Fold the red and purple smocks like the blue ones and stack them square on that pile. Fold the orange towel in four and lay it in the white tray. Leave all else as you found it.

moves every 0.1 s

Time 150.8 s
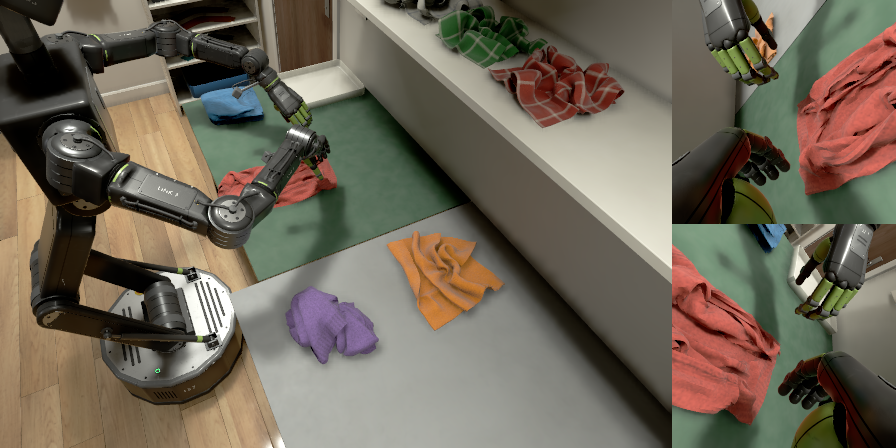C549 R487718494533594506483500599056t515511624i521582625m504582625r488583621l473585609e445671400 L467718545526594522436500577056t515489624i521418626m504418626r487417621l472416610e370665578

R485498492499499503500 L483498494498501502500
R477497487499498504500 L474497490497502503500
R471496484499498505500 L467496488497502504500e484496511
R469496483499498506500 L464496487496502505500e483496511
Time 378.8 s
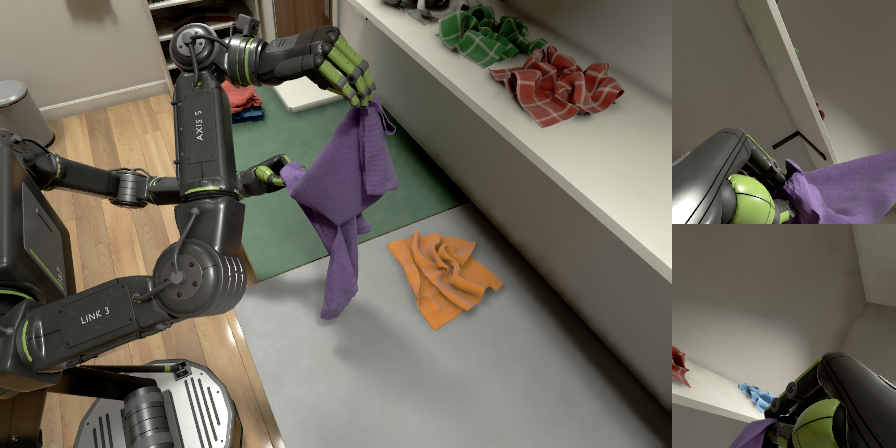C549 R509584382579560486559420490000t515538625i525550626m502549627r487546622l473549610e457613326 L479653415564470430431518430000t513462625i520448626m504450626r487453622l472451609e367702454

R507515482500495502500 L496487507514498501500e502473534
R505515484500495502500 L495486507515498501500e502471532
R504516486500494502500 L495487507515498500500e501470529
R504517487500494502500 L496486507514498500500
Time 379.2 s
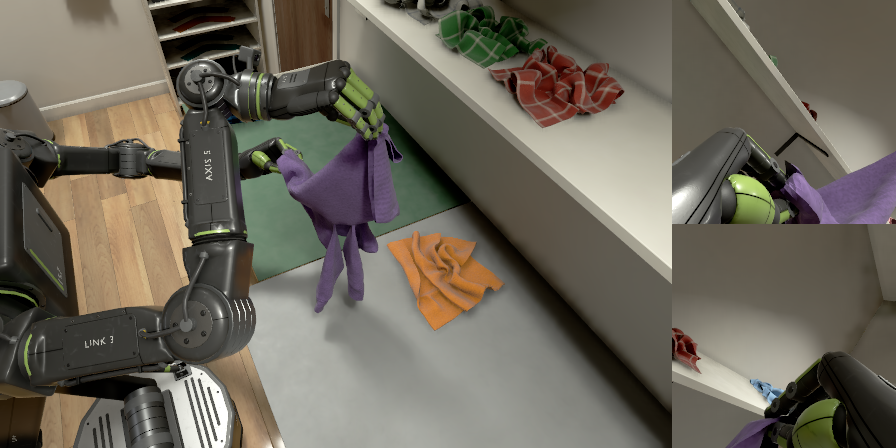C549 R512592376578562493562422495000t515538625i525550626m502549627r487546622l473549610e461620316 L478648418567486427434533433000t513462625i520448626m504450626r487453622l472451609e367690468

R504519486500494502500 L496485508514498500500
R504521486500493502500 L496485508514498500500
R503521486500493503500 L496484508514498500500e500460523
R502522487500494503500e499515475 L496483508514498500500e498455523
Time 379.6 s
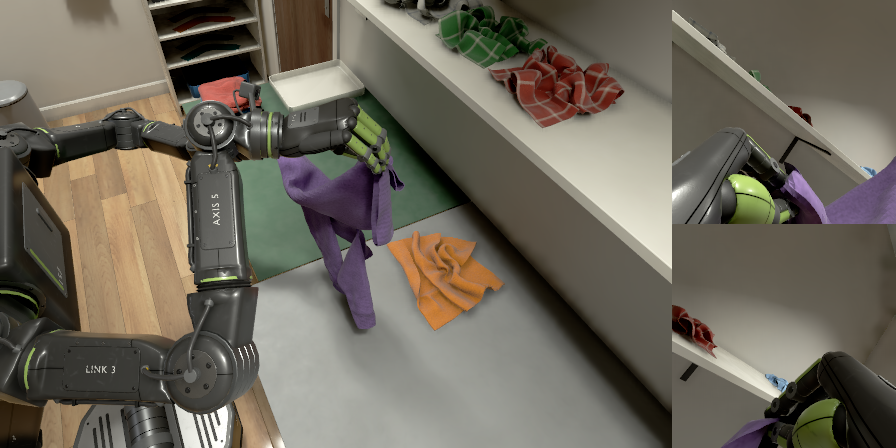C549 R514602370576565501565424502000t515538625i525550626m502549627r487546622l473549610e462628305 L477642421569501428436547439000t513462625i520448626m504450626r487453622l472451609e367674479

R502523488500494502500 L496483508514498500500e498455519
R502524489500493502500 L497483508514498500500e497457515
R502525489500493502500 L497483508515498501500e496458512
R501525490500493502500 L497483507515497501500e495458510
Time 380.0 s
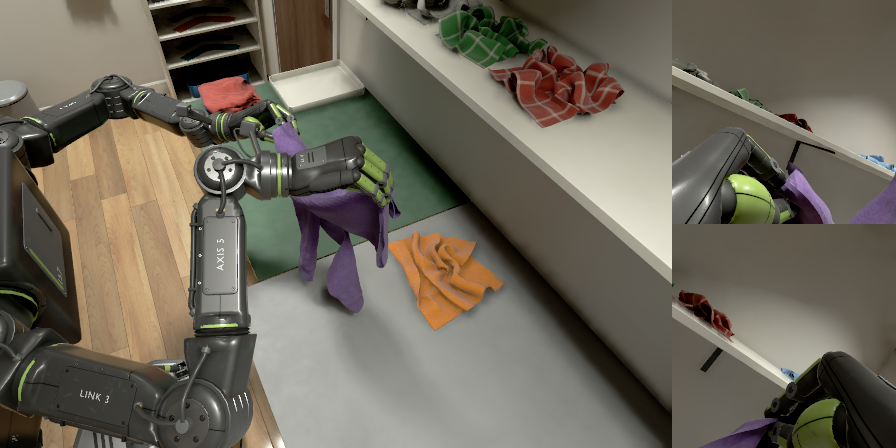C549 R516613366574567508567426509000t515538625i525550626m502549626r487546622l473549610e460635293 L476636425572517432437559449000t513462625i520448626m504450626r487453622l472451609e365655486

R500524491500493503500 L497483507514498500500e495457507
R500524492500494503500 L497482507514498500500e496459503
R499524494500494502500 L497481507514498500500e494461502
R498525495500493502500 L497482506514498500500e495461499
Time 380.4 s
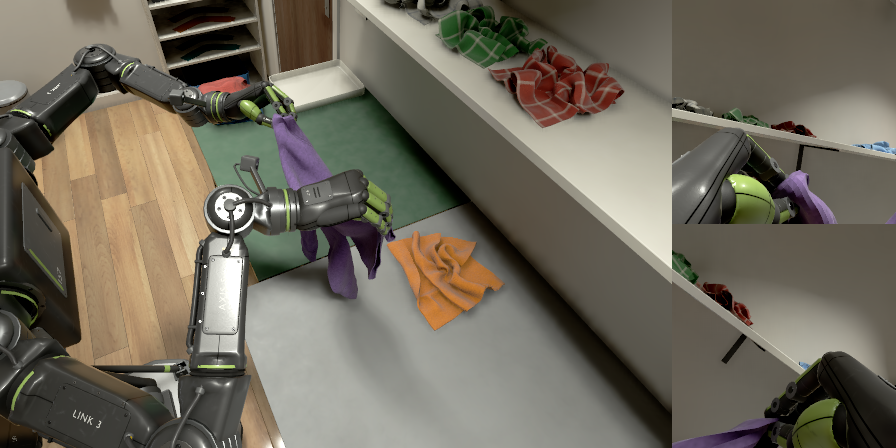C549 R516625363570570515568428515000t515538625i525550626m502549626r487546622l473549610e457642284 L475629428574531440439568460000t513462625i520448626m504450626r487453622l472451609e362637488

R498524497500493502500 L498482506514497500500e494459497
R497523499499492503500 L498482505514497501500e494458494
R496522502498492503500 L498480504514498501500e494457491
R494523505499492503500 L498481504514498500500e493458489
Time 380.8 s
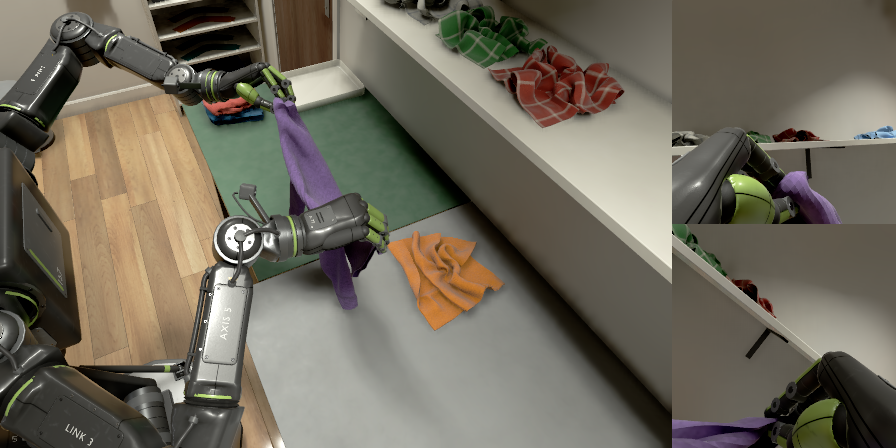C549 R515636364565573522569431525000t515538625i525550626m502549626r487546622l473549610e454646277 L475622430575543450440575473000t513462625i520448626m504450626r487453622l472451609e359619486

R492524508499492503500 L498481505514498500500e493459486
R491524510498492503500 L498480505514498500500e493461484
R491523513498492503500 L498480504515498500500e494464483
R489523515499492503500 L498480504515498501500e494466481
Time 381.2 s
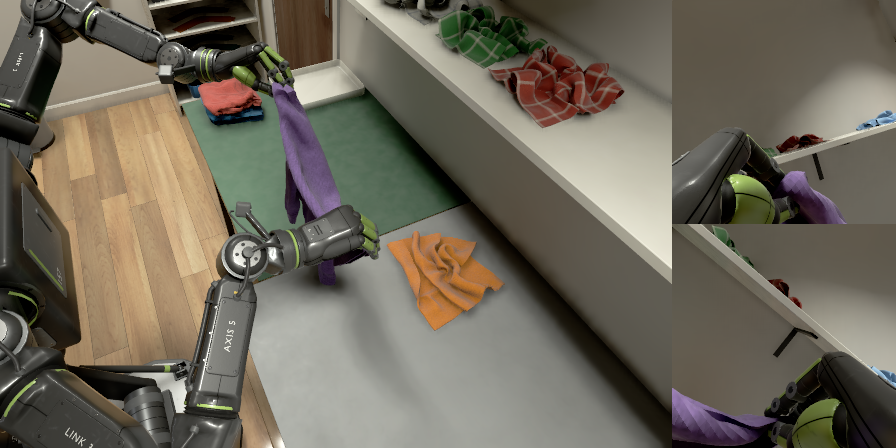C549 R511647369558576528568435534000t515538625i525550626m502548626r487546622l473549610e452649275 L475615433577553463440579489000t513462625i520448626m504450626r487453622l472451609e356602479

R487524517499492503500 L499479504514497500500e494468480
R487524519499492503500 L499479503514497500500e495470478
R487523521499492503500 L499479503514498500500e496472477
R487521520498493503500 L499482503513498500500e496476478
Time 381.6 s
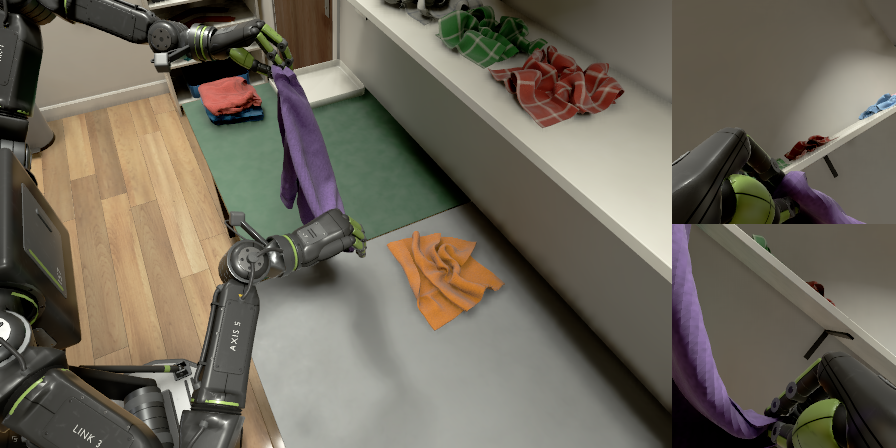C549 R505658378551579533566439544000t515538625i525550626m502548626r487546622l473549610e453653277 L476607435578559478440580503000t514461625i520448626m504450626r487453622l472451609e353588470

R488518518499494502500 L499484503511498500500e498480481
R490514514499495501500 L499487502508498500500e499486486
R493509509499497501500 L499491501505499500500
R496504505 L499495500503500500500
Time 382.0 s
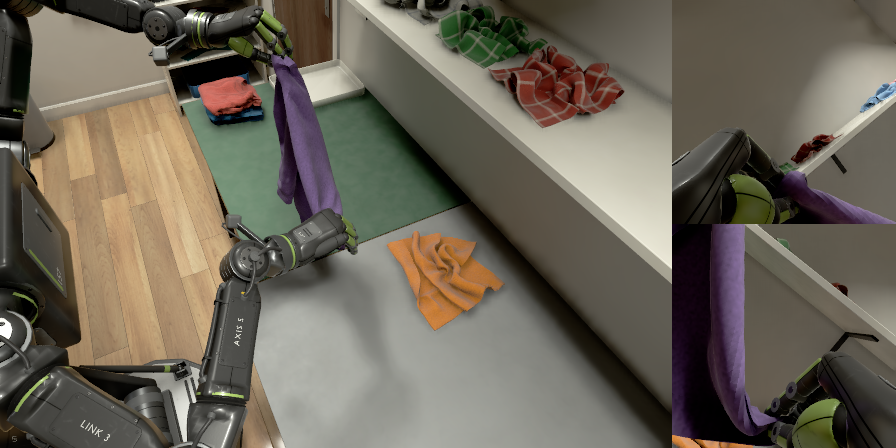C549 R502664384547581535565441548000t515538625i525550626m502548626r487546622l473549610e454656280 L476603436578561486440579511000t514461625i520448626m504450626r487453622l472451609e351582464

R498500502500499500500
hold
hold
hold
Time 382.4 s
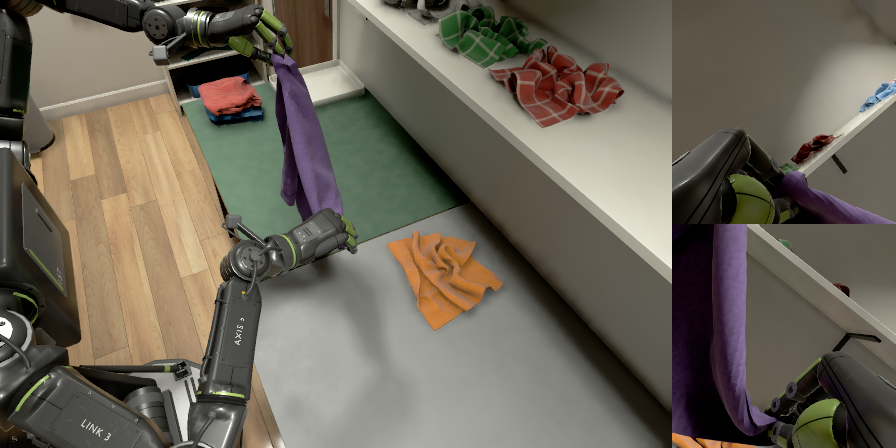C549 R502664384547581535565441549000t515538625i525550626m502548626r487546622l473549610e454656280 L476603436578561486440579511000t514461625i520448626m504450626r487453622l472451609e351582464

hold
R498498501 L497499500
hold
hold
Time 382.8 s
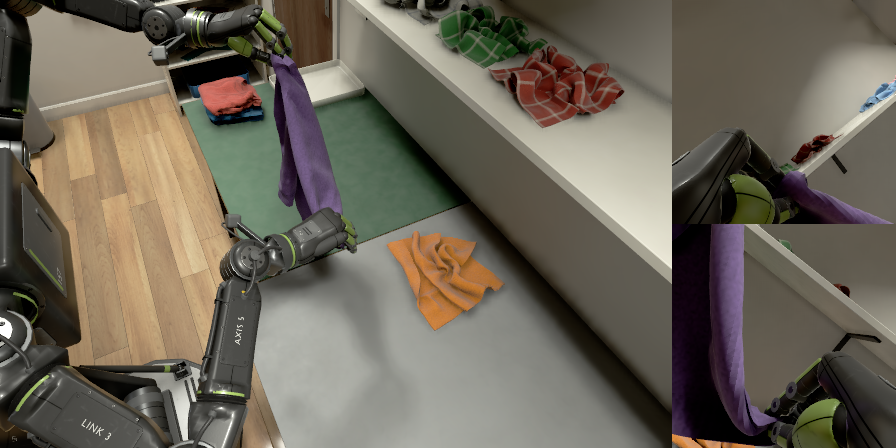C549 R502664384547581535565441549000t515538625i525550626m502548626r487546622l473549610e454656280 L476603436578561486440579511000t514461625i520448626m504450626r487453622l472451609e351582464

hold
hold
hold
hold
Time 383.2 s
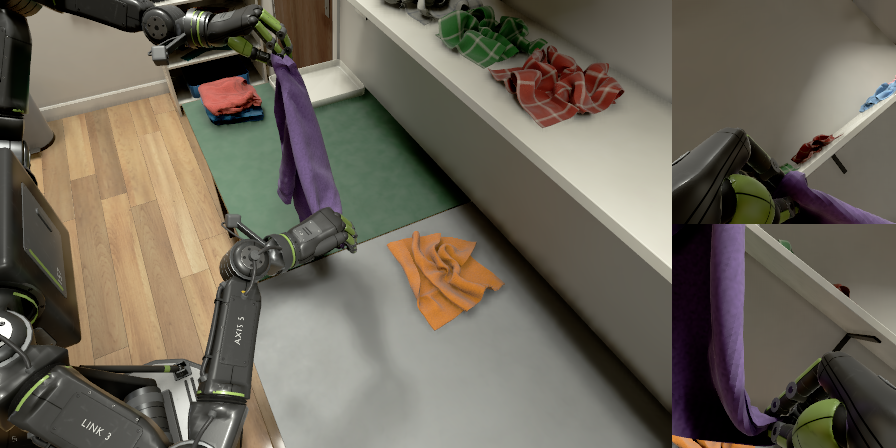C549 R502664384547581535565441549000t515538625i525550626m502548626r487546622l473549610e454656280 L476603436578561486440579511000t514461625i520448626m504450626r487453622l472451609e351582464

hold
L498498500
hold
hold
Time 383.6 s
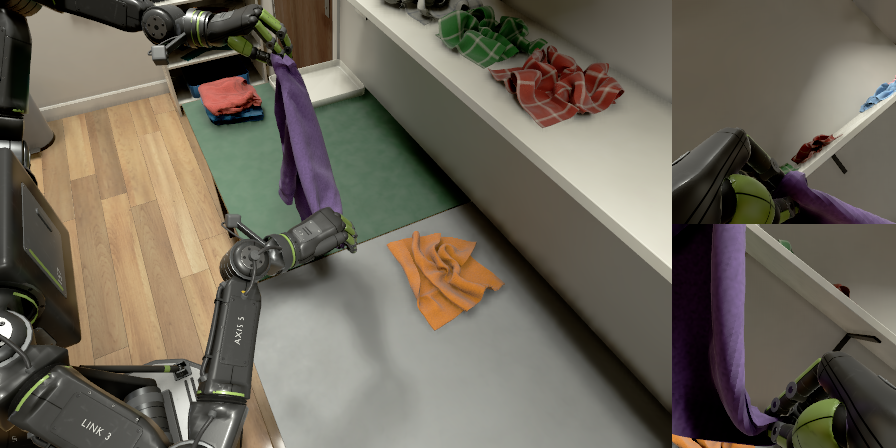C549 R502664384547581535565441549000t515538625i525550626m502548626r487546622l473549610e454656280 L476602436578561486440579511000t514461625i520448626m504450626r487453622l472451609e351582464

hold
hold
hold
hold
R498500501
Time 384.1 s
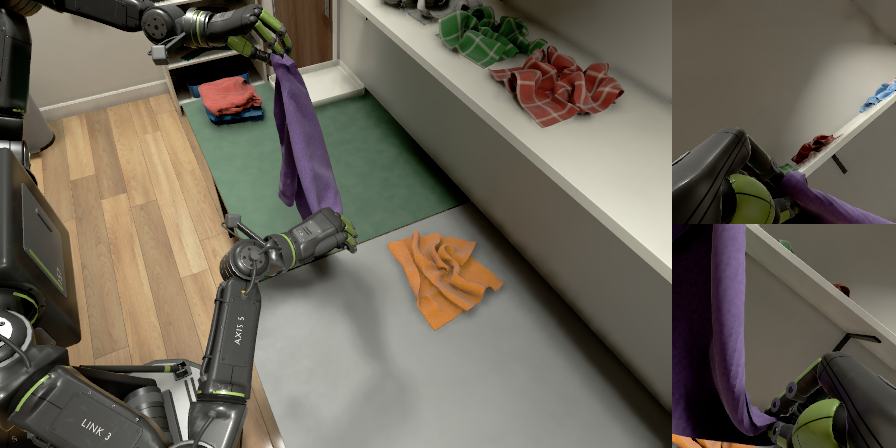C549 R502664384547581535565441549000t515538625i525550626m502548626r487546622l473549610e454656280 L476602436578561486440579511000t514461625i520448626m504450626r487453622l472451609e351582464

R497504505
R495509509500499500500
R492515514500498500500
R490518518500497500500
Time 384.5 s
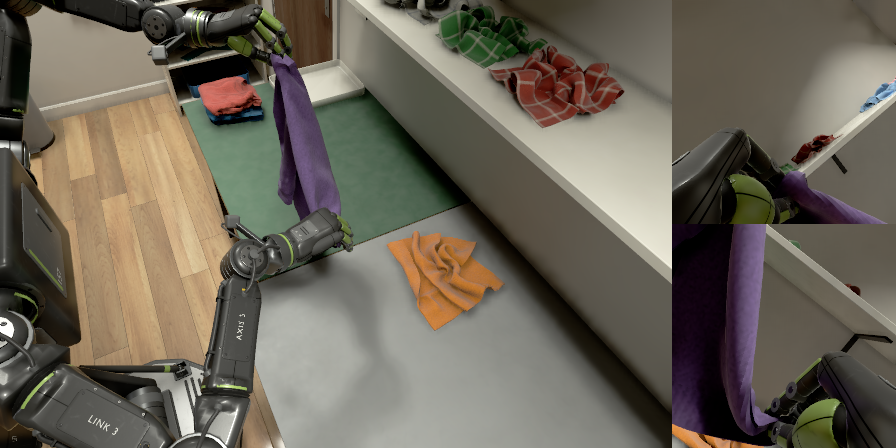C549 R500669389546581536564441550000t515538625i525550626m502548626r487546622l473549610e455659283 L476602436578561486440579511000t514461625i520448626m504450626r487453622l472451609e351582464

R489520519500497500500
R489521519500497500500
R490522519500497500500
R490521519500497500500
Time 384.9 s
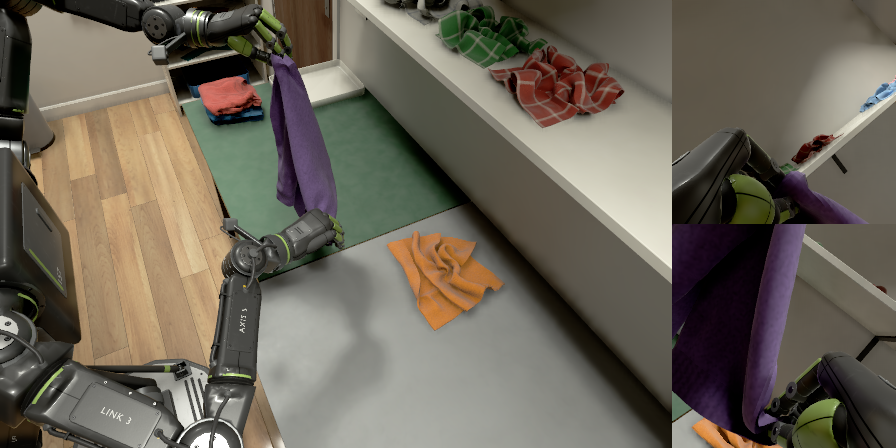C549 R496679398544581538561442553000t516538625i525550626m502548626r487546622l473549610e455665289 L476603436578561486440579511000t514461625i520448626m504450626r487453622l472451609e351582464

R490518517500497500500
R492516515500497500500e500509511
R494512511e500507509
R495508507500499499500e500505506
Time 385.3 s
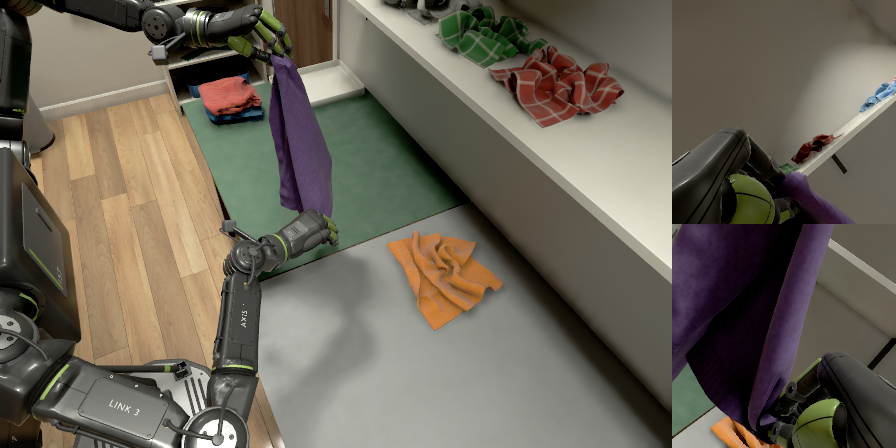C549 R493686404543581540560442555000t516538625i525550626m502548626r487546622l473549610e455670294 L476603436578561486440579511000t514462625i520448626m504450626r487453622l472451609e351582464

R497504503
hold
hold
hold
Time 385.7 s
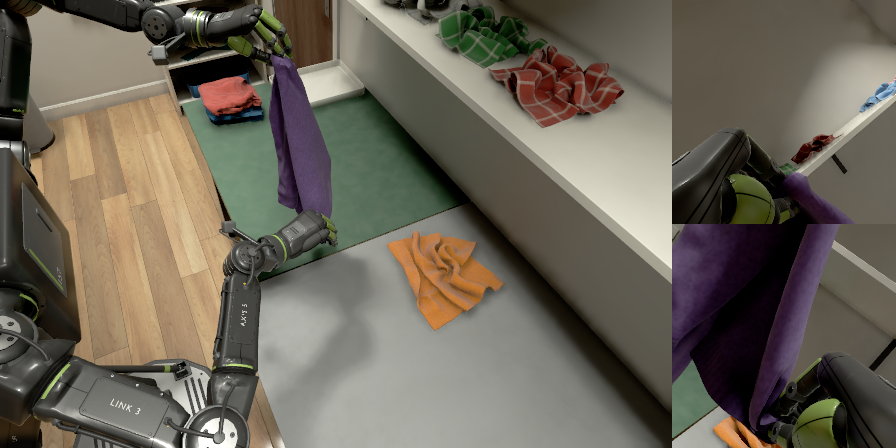C549 R492686405543581540559441555000t516538625i525550626m502548626r487546622l473549610e455670295 L476603436578561486440579511000t514462625i520448626m504450626r487453622l472451609e351582464

hold
Rt502522491i495488495m502496497r499505501l498504501
Rt500502498i497504500m501512500r499518502l497512502
Rt499480500i497524501m500528500r498529502l497528501
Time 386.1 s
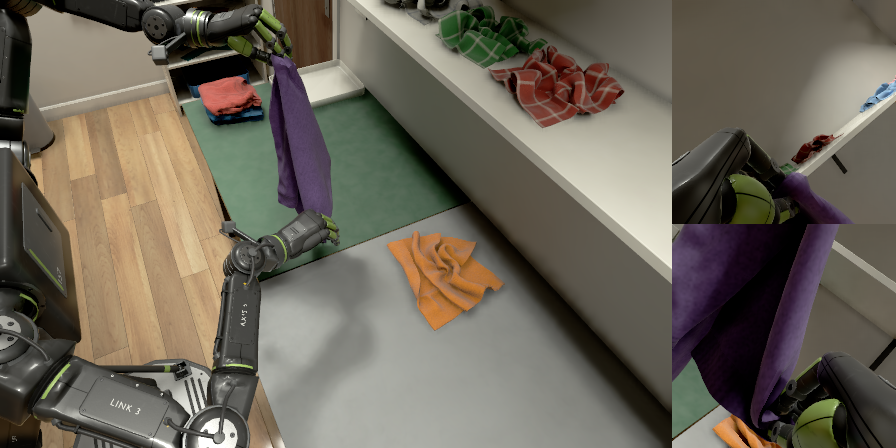C549 R493686405543581540559441555001t515538624i524554626m503555626r486558623l470557611e455670295 L476603436578561486440579511000t514461625i520448626m504450626r487453622l472451609e351582464

Rt500473500i498528500m501526500r500531500l501529499
Rt500473500i498523499m502517499r502518498l502520498
Rt500487500i498514499m502511499r502509498l502510498
Rt500496500i499506499l501505499
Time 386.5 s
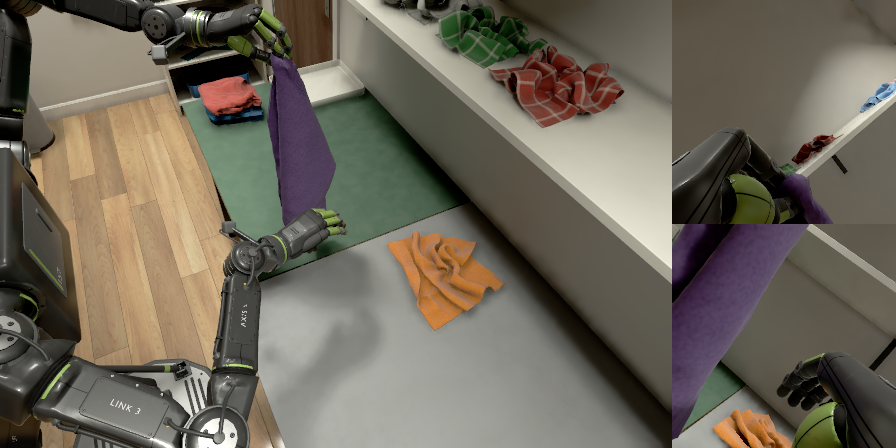C549 R493687405543581540559441555055t515510625i521581626m504580625r488582622l472583610e455670295 L476602436578561486440579511000t514461625i520448626m504450626r487453622l472451609e351582464

Rm500504500
Rt500501500
hold
hold
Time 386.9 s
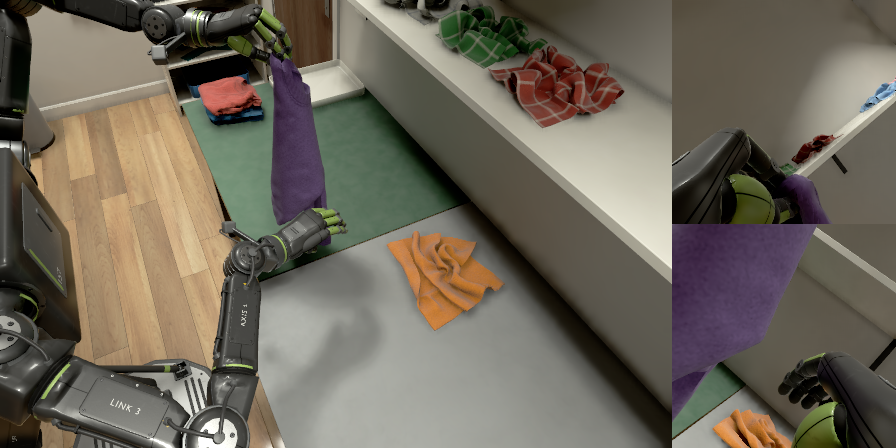C549 R493687405543581540559441555056t515511625i521583625m504582625r488583622l472585609e455670295 L476602436578561486440579511000t514461625i520448626m504450626r487453622l472451609e351582464

hold
hold
hold
hold
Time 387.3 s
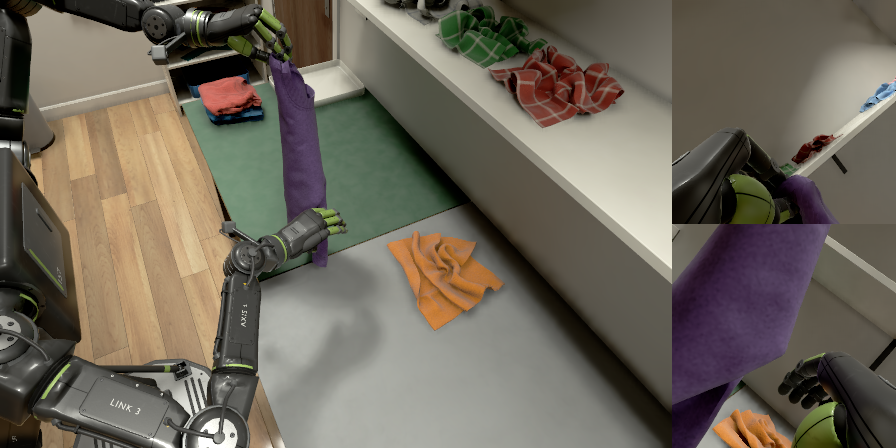C549 R493686405543581540559441555056t515511625i521583625m504582625r488583622l472585609e455670295 L476602436578561486440579511000t514461625i520448626m504450626r487453622l472451609e351582464

hold
hold
hold
R498498495501499499500
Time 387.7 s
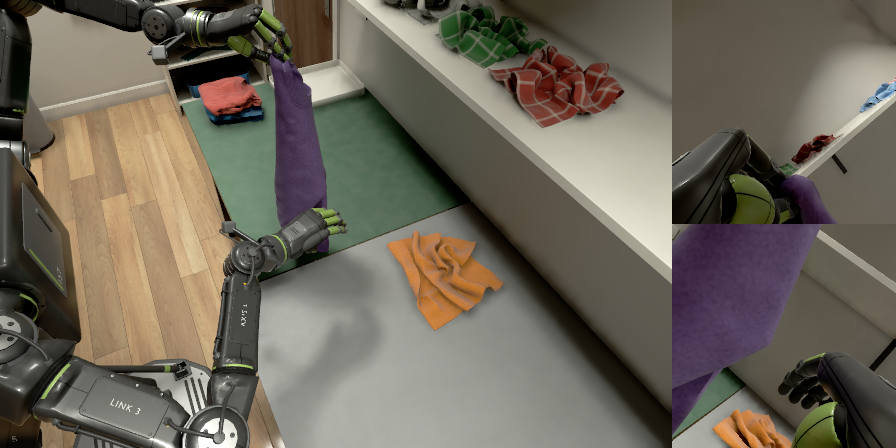C549 R492686405543581540559441555056t515511625i521583625m504582625r488583622l472585609e455670295 L476603436578561486440579511000t514461625i520448626m504450626r487453622l472451609e351582464

R497496488502498498500
R495493478503497497500
R493490471505495496500
R490488469506493495500
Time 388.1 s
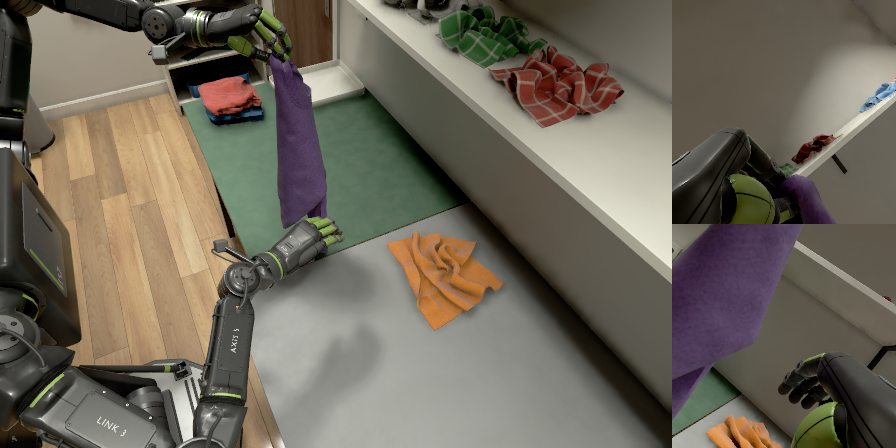C549 R490683395545576547552435555056t515511625i521583625m504582625r488583622l472585609e452670284 L476602436578561486440579511000t514461625i520448626m504450626r487453622l472451609e351582464

R488488472506493494500
R486488475507493494500 L499499500
R484487478508493494500
R482486480509493493500
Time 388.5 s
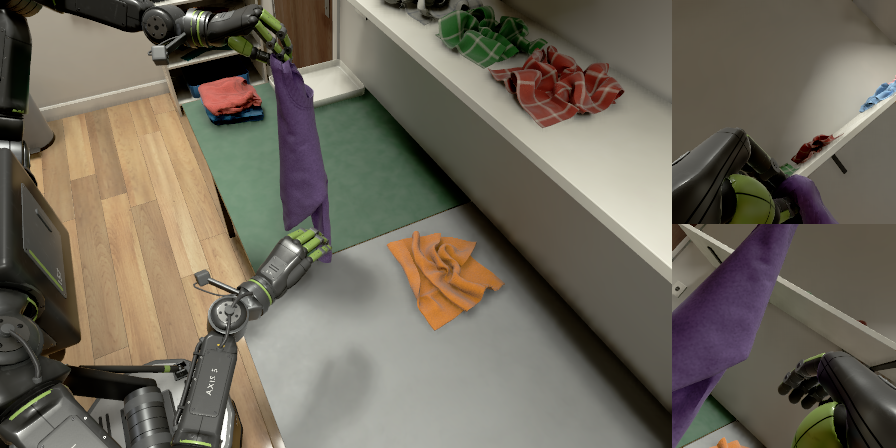C549 R484677384546565560539424552056t515511625i521583625m504582625r488583622l472585609e443668268 L476603436578561486440579511000t514461625i520448626m504450626r487453622l472451609e351582464

R481485481510493493500
R480485483510493494500e477503478
R481486486509494494500e479506483
R485489490508495495500e482510489
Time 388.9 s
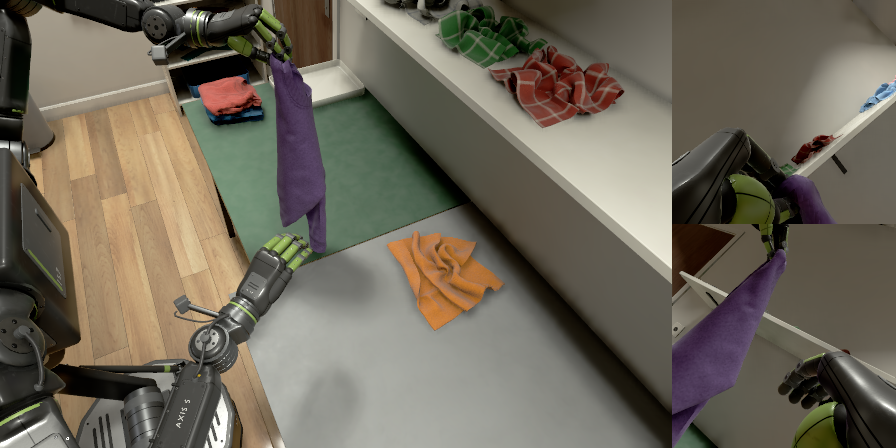C549 R476671378545551573527414544056t515511625i521583625m504582625r488583622l472585609e433669258 L476603436578561486440579511000t514461625i520448626m504450626r487453622l472451609e351582464

R488492494506496496500e485512493
R493495497503498498500
R497498499
hold
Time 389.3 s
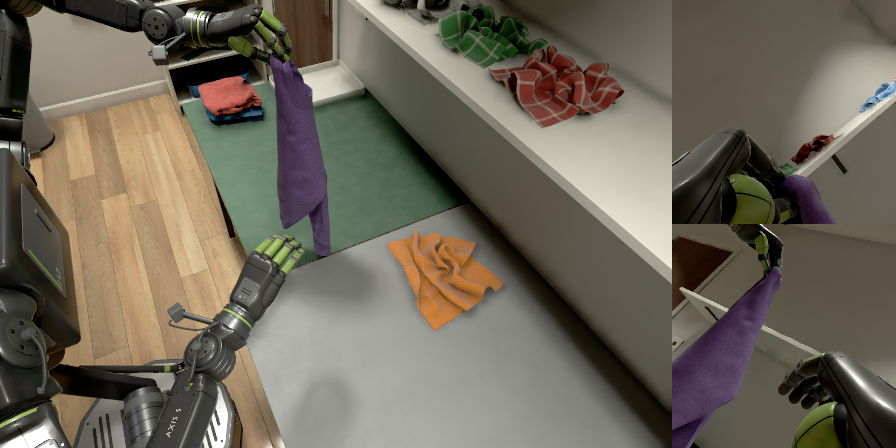C549 R474669376544547576524412541056t515511625i521583625m504582625r488583622l472585609e428672256 L476603436578561486440579511000t514461625i520448626m504450626r487453622l472451609e351582464

hold
hold
R498498500
hold
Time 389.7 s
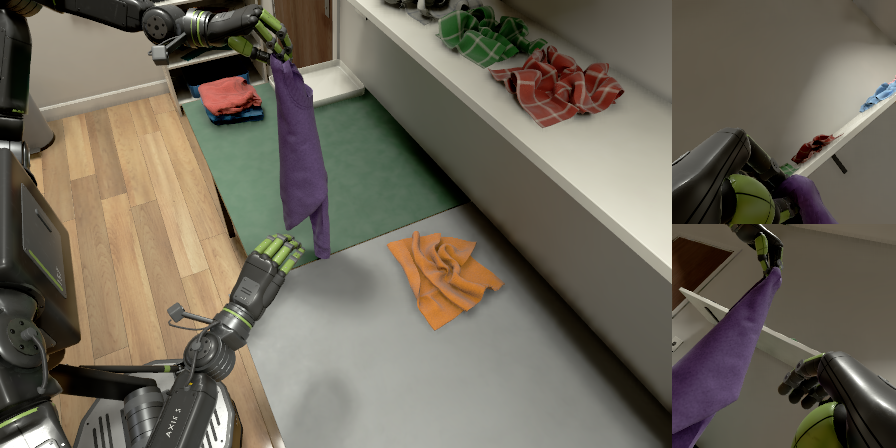C549 R474669376544547576524412541056t515511625i521583625m504582625r488583622l472585609e428672256 L476603436578561486440579511000t514461625i520448626m504450626r487453622l472451609e351582464

hold
hold
hold
hold
